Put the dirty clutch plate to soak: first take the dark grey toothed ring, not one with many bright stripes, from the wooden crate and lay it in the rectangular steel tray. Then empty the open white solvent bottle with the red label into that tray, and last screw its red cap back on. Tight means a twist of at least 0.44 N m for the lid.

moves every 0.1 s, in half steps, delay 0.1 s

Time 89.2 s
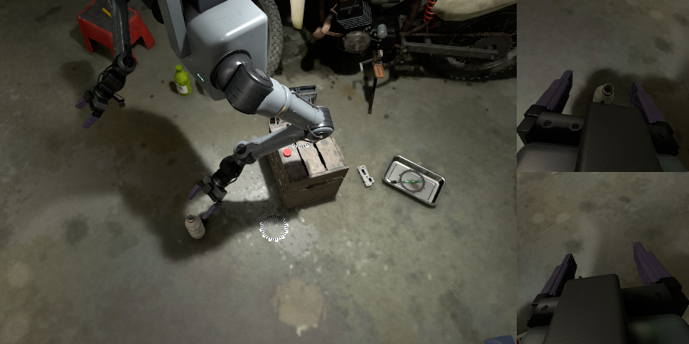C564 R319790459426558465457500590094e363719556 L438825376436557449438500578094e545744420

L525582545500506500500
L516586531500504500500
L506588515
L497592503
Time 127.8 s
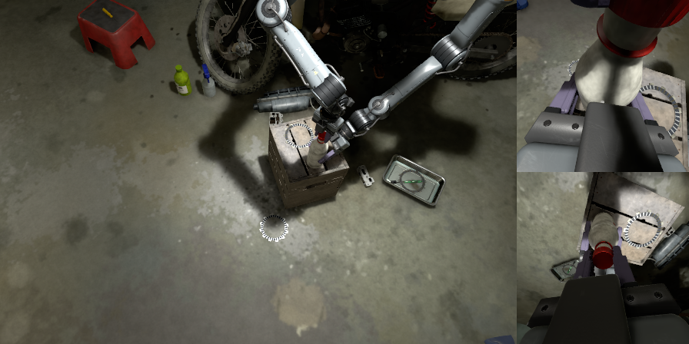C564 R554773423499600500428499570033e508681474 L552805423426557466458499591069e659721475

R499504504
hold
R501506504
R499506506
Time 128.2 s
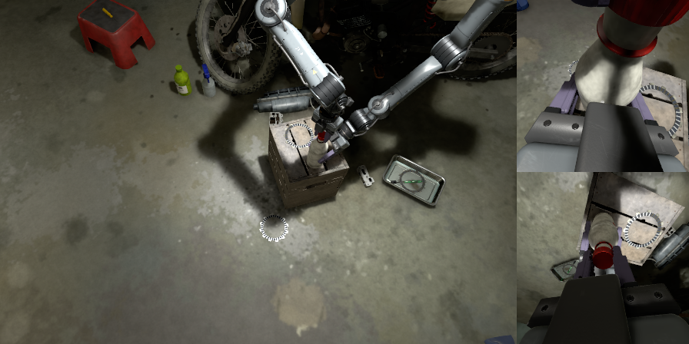C564 R554773424499600500428500570033e507681474 L552805423426557466458500591069e659721475

hold
R500506508
R502506508
R501502504
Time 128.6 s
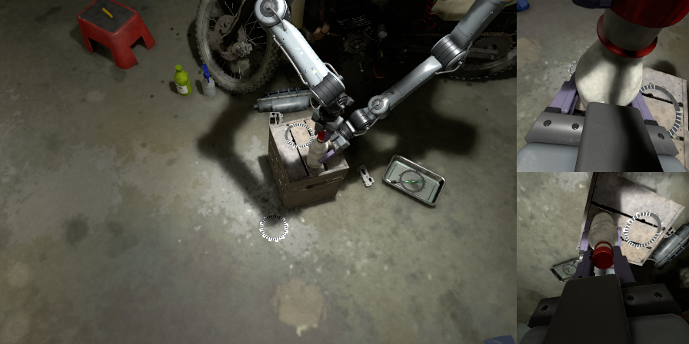C564 R554773425500600500428500570033e507681475 L552805423426557466458500591069e659721475

R498502500
R498504499
R498506499
R500506500
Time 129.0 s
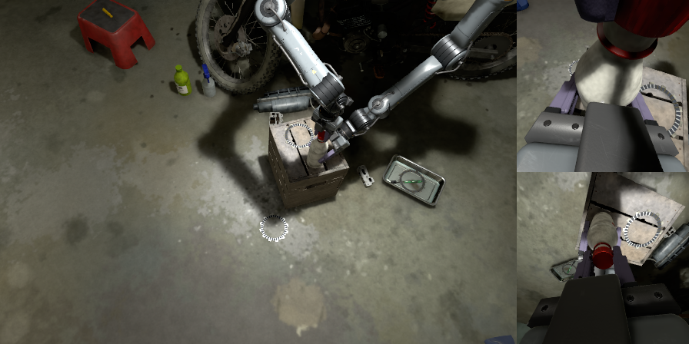C564 R554774424500600500428500570033e507681475 L552805423426558466458500591069e659721475

R500506500
R500504500500500498500
R500504500
R500504500
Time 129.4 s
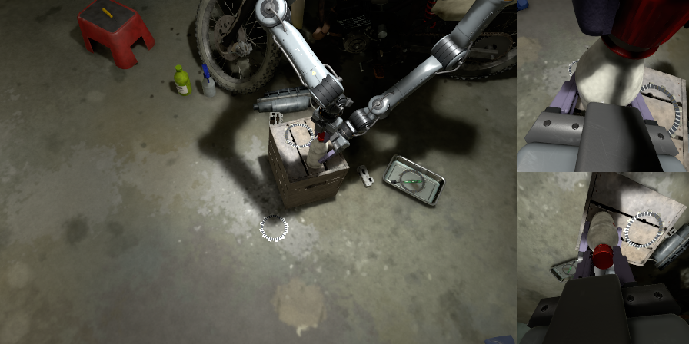C564 R554775424501600500428501570033e507682476 L552805423426558466458500591069e659721475

R500506500
R502508500
hold
R500508502500500498500
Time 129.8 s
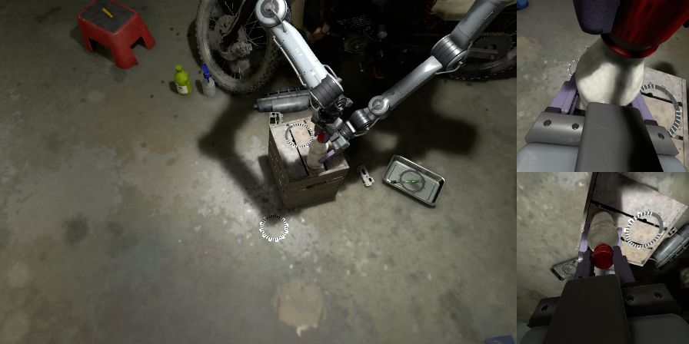C564 R554775424500600500428500570033e508682475 L552805423426558466458500591069e659721475

R500506502
hold
R500504502500500500500
hold
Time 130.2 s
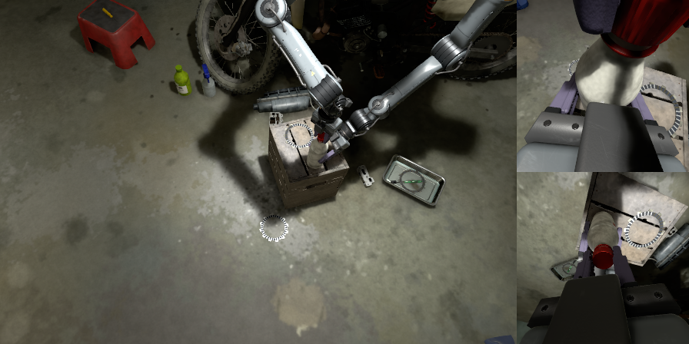C564 R554775424501600500428501570033e507682475 L552805423426558466458500591069e659721475

R500500500 L500500500
hold
hold
hold
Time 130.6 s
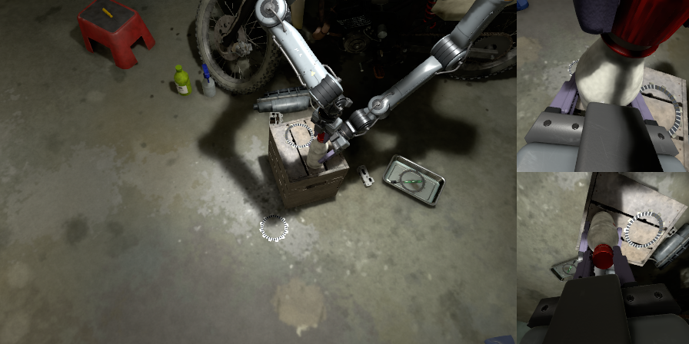C564 R554775424501600500428500570033e507682475 L552805423426557466458500591069e659721475

hold
R500500500500514500500
R502500500500528500500e504514509
R503500497500534500500e520550530
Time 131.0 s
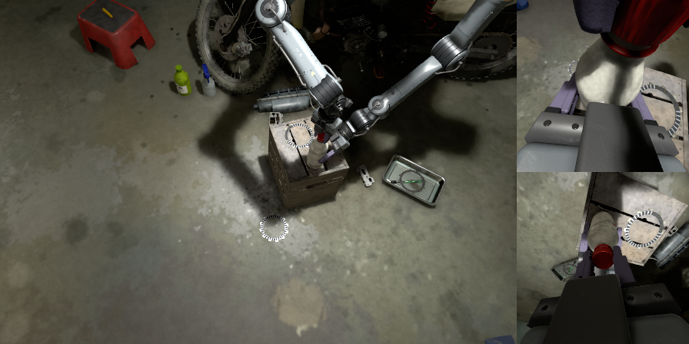C564 R554775424501600500433500574033e508683476 L552805423426557466458500591069e659721475

R501500498500534498500e539580548
R500502500500526498500e538570544
R500504502500512498500
hold
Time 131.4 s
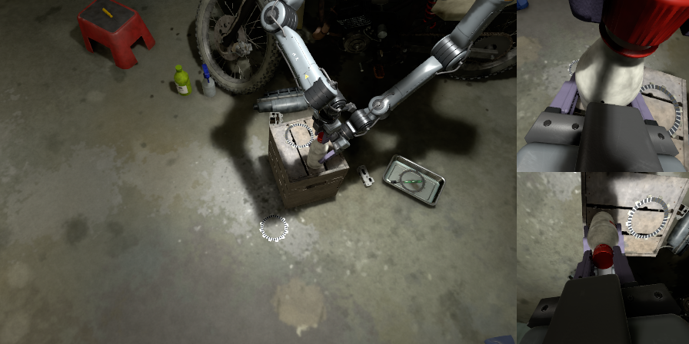C564 R555775424501600500450500587033e514696484 L552805423426557466458500591069e659721475

hold
hold
R500502500
R500500500500500500500
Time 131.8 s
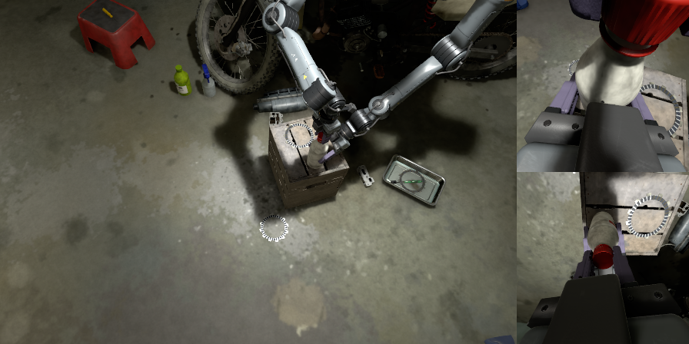C564 R554775424501600500451500587033e514696484 L552805423426557466458500591069e659721475

hold
R500500500
hold
R500500500500500500511
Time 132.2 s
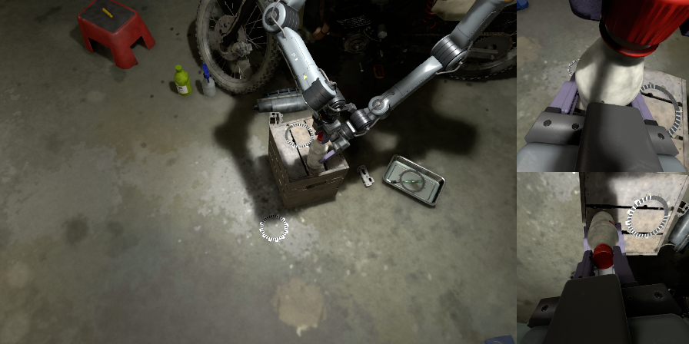C564 R554775424501600500451500587033e514696484 L552805423426557466458500591069e659721475

hold
hold
hold
hold
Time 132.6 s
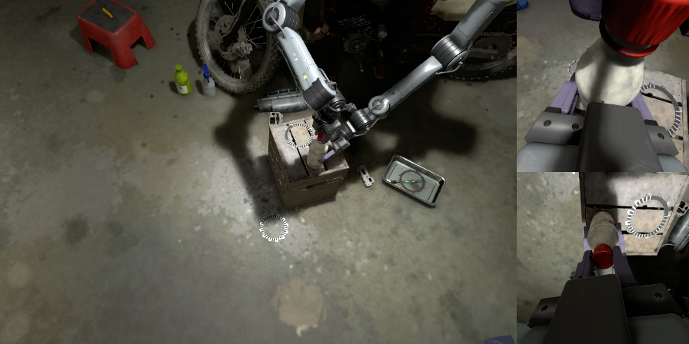C564 R554775424501600500451500587033e514695484 L552805423426557466458500591069e659721475

hold
hold
hold
R500500500500492500500
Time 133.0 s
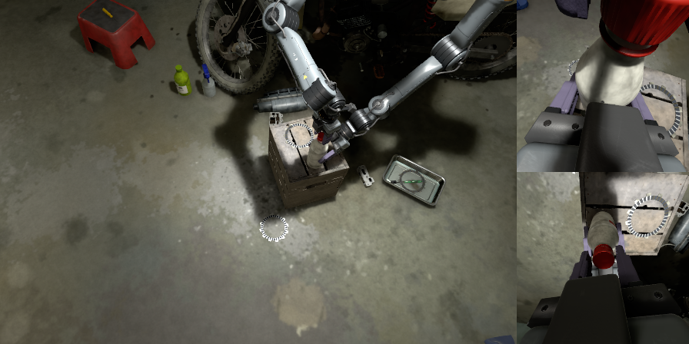C564 R554775424501600500451500587044e514695484 L552805423426557466458500591069e659721475

R502500500498458500500e477470483
R500502500498420500500e469452473
R496502499498402500500e472448470
R498500500500400498500
